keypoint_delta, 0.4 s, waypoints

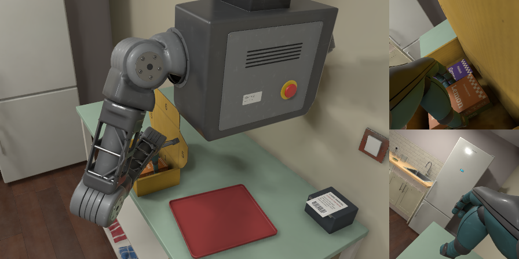R -155 444 1082, -37 88 30, -61 -47 64, 66, tips 16 6 124, 21 87 125, 4 87 125, -13 87 122. L -125 814 1019, 9 99 5, 47 0 -88, 65, tips 15 -6 125, 21 -86 125, 4 -86 126, -13 -85 122. Base. Camera 865, 2 53 85, 100 -5 0

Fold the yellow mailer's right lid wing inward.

R500500500503502497497498503t500500500i500500500m500500500r500500500 L500499500502501494497501505t500503500i500496500m500495500r500495500 B500500500
